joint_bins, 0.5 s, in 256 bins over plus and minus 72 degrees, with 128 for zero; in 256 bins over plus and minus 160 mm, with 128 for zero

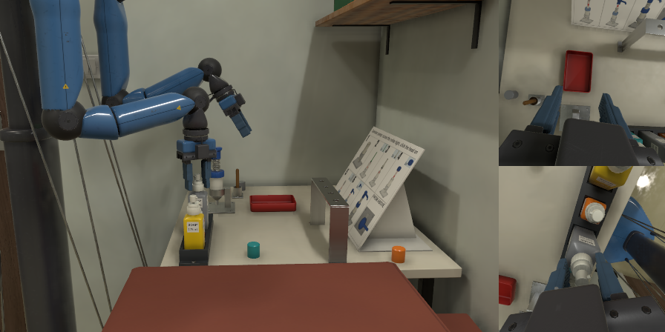R joints -28 -9 111 0 -102 88, 342 -77 152, 0 0 -100, -87 -49 0, 41. L joints -5 -8 124 0 -85 0, 480 181 259, 50 -5 -86, -9 -100 0, 56. Torso joints 829. Base. Camera 449 -1266 466, 3 98 -22, 100 -3 -1

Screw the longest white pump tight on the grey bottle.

128 128 128 128 128 25 110 128 128 128 128 128 128 152 128 128 128 128
